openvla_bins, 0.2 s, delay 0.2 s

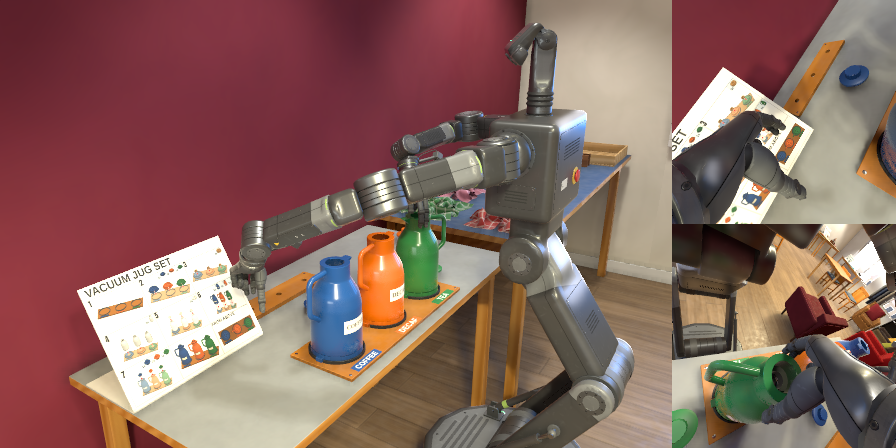R 250 -18 1751, 2 95 33, 16 32 -94, 92, tips 15 -7 124, 24 101 125, 6 100 125, -10 40 66, -21 39 59. L -202 188 1447, 3 94 33, 41 29 -87, 92, tips 15 6 125, 23 -101 125, 6 -100 125, -10 -41 66, -21 -39 59. Base. Camera 811, -2 -94 -33

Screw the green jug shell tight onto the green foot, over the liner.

128 128 128 128 128 128 206 128 130 128 128 126 128 128 126 128 128 128 128 128 128 128 128 128 128 128 128 128 244 128 128 128 128 128 128 128 128 128 128 128 128 128 128 128 128 128 128
